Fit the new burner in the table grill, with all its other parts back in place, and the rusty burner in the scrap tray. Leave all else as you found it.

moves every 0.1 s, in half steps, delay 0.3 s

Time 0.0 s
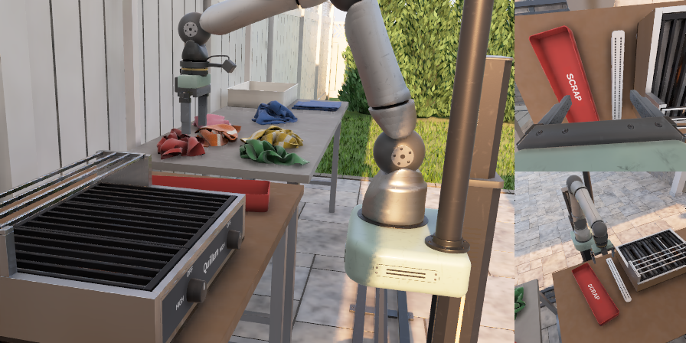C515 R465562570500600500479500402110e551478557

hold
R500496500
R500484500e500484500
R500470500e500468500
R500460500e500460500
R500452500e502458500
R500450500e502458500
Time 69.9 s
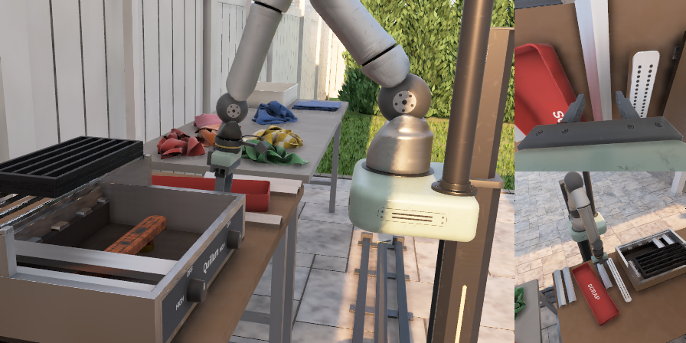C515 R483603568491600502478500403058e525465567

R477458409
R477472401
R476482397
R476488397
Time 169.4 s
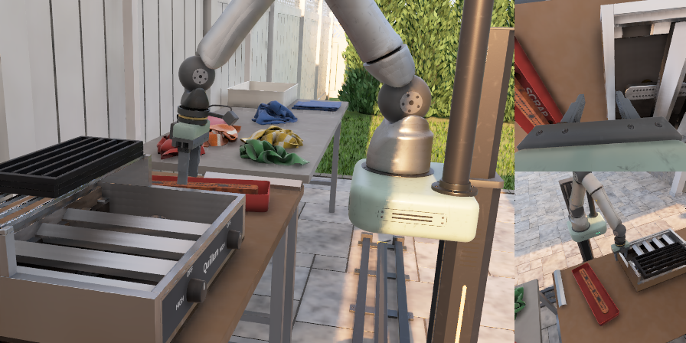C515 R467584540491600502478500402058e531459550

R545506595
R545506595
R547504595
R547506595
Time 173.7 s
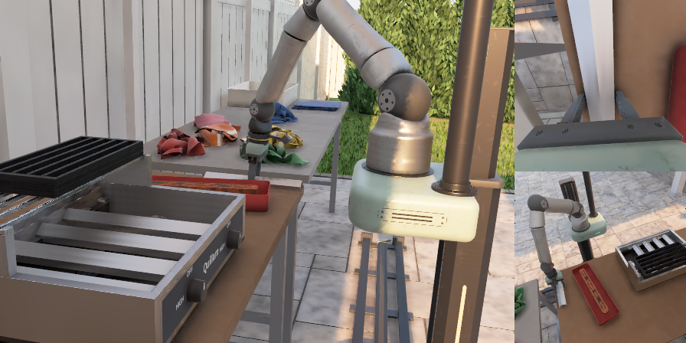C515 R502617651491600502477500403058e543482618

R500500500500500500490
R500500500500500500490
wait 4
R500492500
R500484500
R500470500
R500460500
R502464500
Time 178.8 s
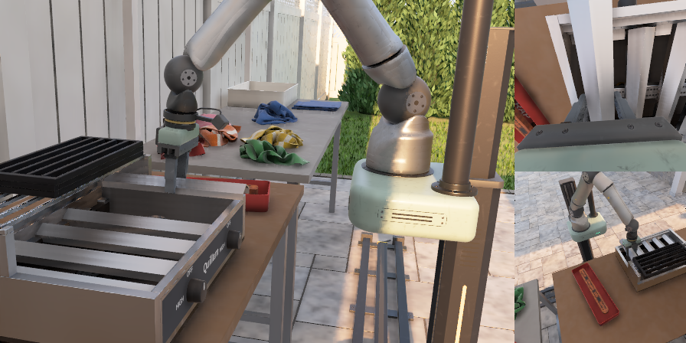C515 R459583518492600502477500403050e528462538

R492498501
R498498500
hold
hold
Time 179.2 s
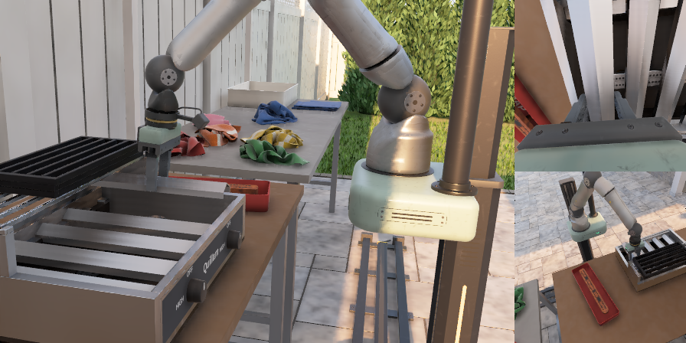C515 R451583519492600502477500403050e523467540

hold
R500510500
R500524502500498500500
R502534502
R502536500
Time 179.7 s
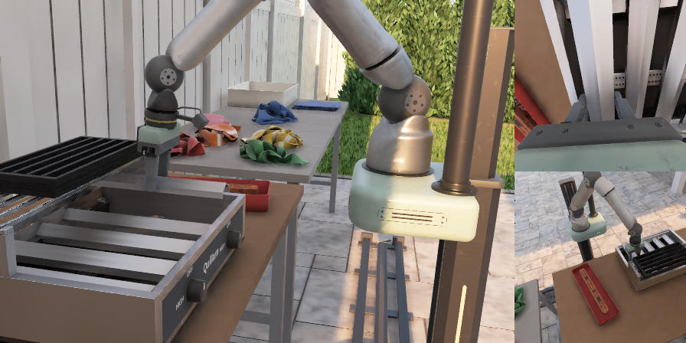C515 R451583520491600502477500403050e522467540

R500536500
R500532500
R500528500
R500524500
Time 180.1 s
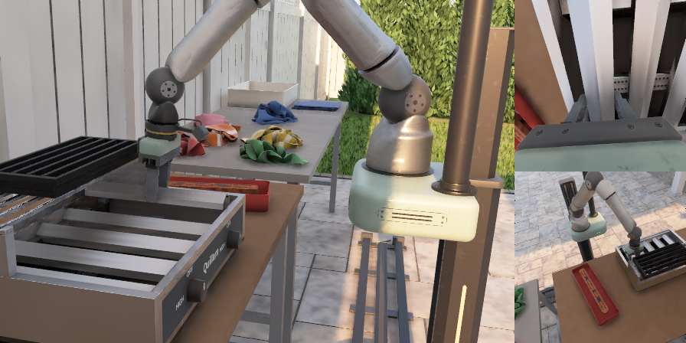C515 R452590520492600502478500402050e519470539

R500514500
R500506500
R500500500
hold
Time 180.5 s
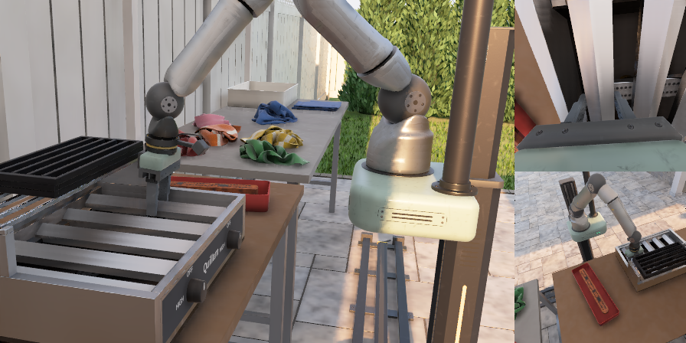C515 R451597520491600502478500402050e516473538

hold
R500500500500500500510
R500500500500500500508
hold
hold
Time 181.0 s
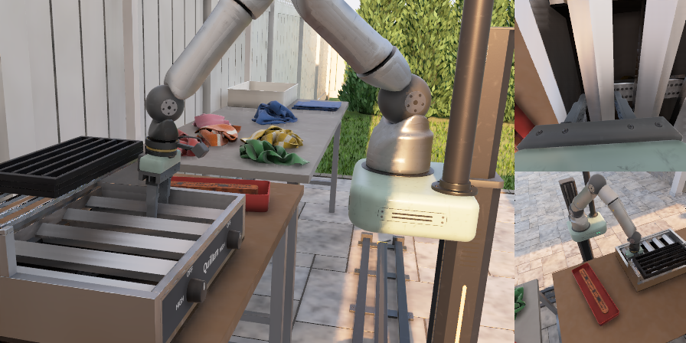C515 R451598520491600502478500402050e516474538

hold
hold
R500488500
R500472500
R500448500
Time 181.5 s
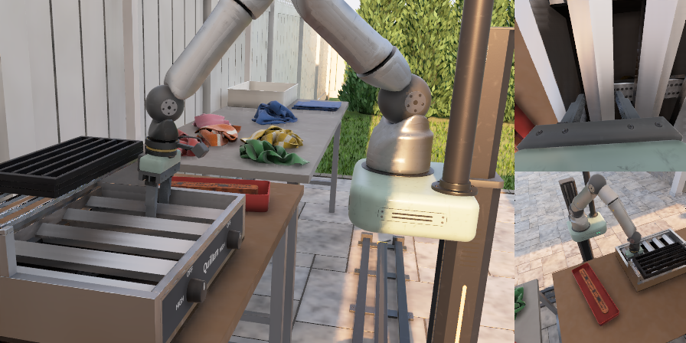C515 R451598520491600502478500402058e516474538

R498426500500498500500
R496408500500494500500
R492400501500488500500
R486402499500478500500
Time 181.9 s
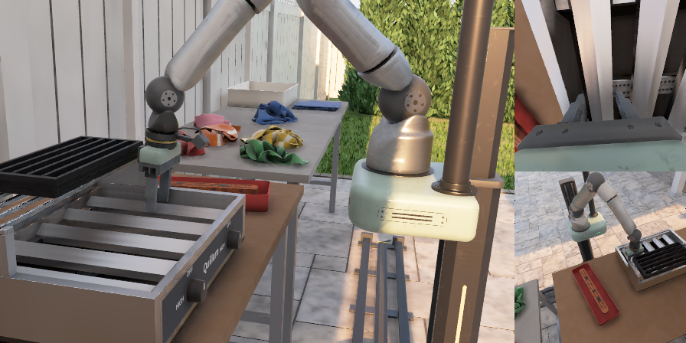C515 R451591520491600502478500402058e519470539

R480408499498472500500
R476424498498468502500
R474438500500466502500
R474452500500464502500
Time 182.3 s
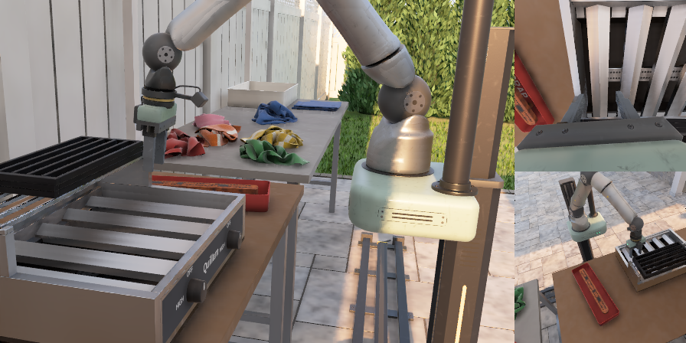C515 R449570520491600501488500401058e527462543

R474462498498464502500
R474468498498466502500
R474472498498466502500
R476476500498466502500
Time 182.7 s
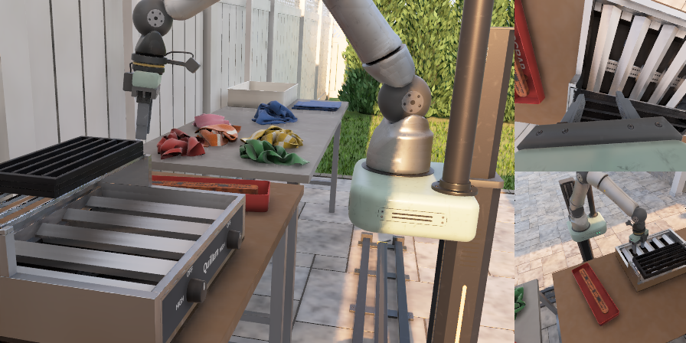C515 R444555519489599497514499401058e529461547

R476480500500466502488
R474484498500464502500
R474488498498464500500
R476488500498466500500
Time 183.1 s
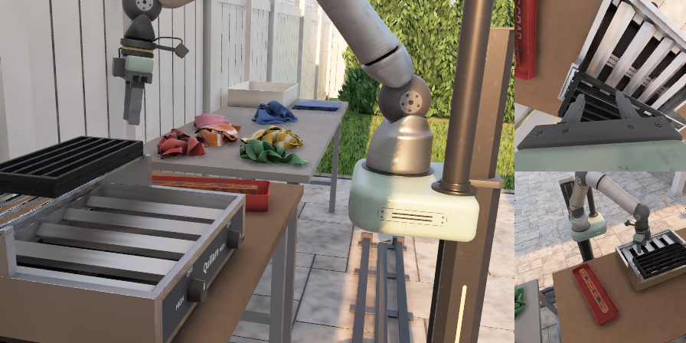C515 R438549519489599493540498408058e526462550

R476490498498466502500
R476492498498466504500
R476494500500466502500
R476496500500464502500
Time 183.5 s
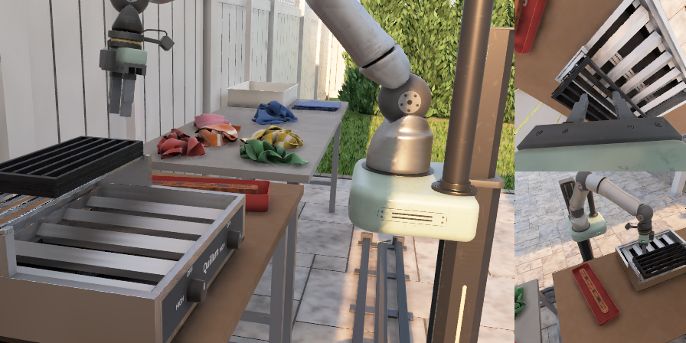C515 R433545519491599490564498423046e522466552

R476496498498464502500
R476498500498466502500
R476500500498466502500
R478504500500470502500
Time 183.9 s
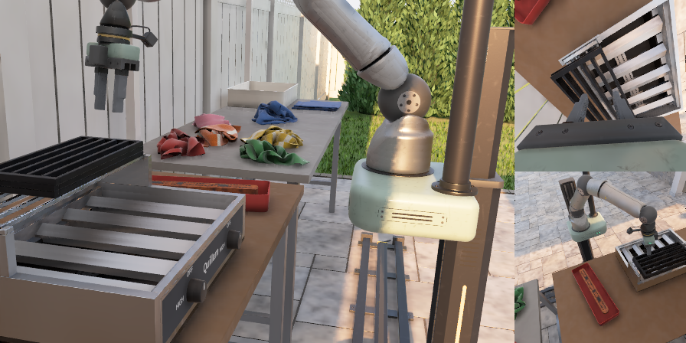C515 R427544518492599487583499444046e517471554

R482506499500474502500
R486512497498478500500
R490514501498486500500
R494512500500494500500
